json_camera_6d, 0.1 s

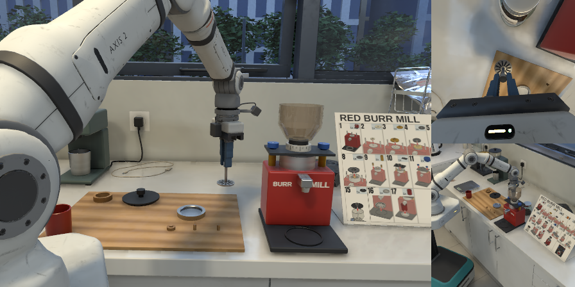R 30 52 892, -2 98 22, 41 21 -89, 15. Base. Camera 1158, 2 -98 -21
{"arm": {"position": [0.030, 0.052, 0.892], "rotation": [0.910, -0.077, 0.407, 0.414, 0.207, -0.886], "gripper": 0.015}, "base": [0.000, 0.000, 0.000]}

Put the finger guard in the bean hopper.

{"arm": {"position": [0.036, 0.009, 0.878], "rotation": [0.910, -0.076, 0.407, 0.414, 0.207, -0.886], "gripper": 0.007}, "base": [0.000, 0.000, 0.001]}
